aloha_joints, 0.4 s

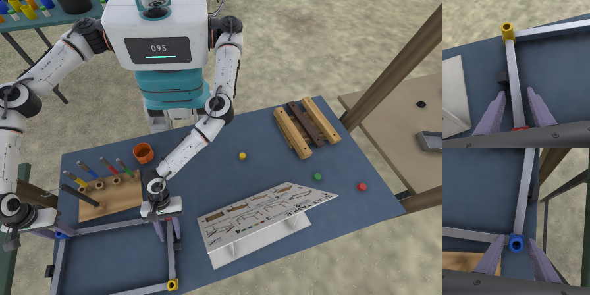R joints 85 35 -107 41 102 -67 -1, 634 -395 46, 12 1 -99, 11 -99 0, 50. L joints 77 -6 -105 44 61 -59 71, 666 -13 23, 50 5 -87, 10 -99 0, 46. Torso joints 387. Base. Camera 784 145 854, -50 6 -86, 8 100 3
[1.352, -0.112, -1.826, 0.772, 1.065, -1.023, 1.232, 0.36, 1.480, 0.611, -1.862, 0.715, 1.788, -1.172, -0.025, 0.39, 0.387, 0.000, 0.000, 0.000]

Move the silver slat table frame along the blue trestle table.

[1.352, -0.113, -1.825, 0.771, 1.065, -1.023, 1.231, 0.05, 1.480, 0.612, -1.862, 0.715, 1.788, -1.172, -0.018, 0.08, 0.387, 0.000, 0.000, 0.000]
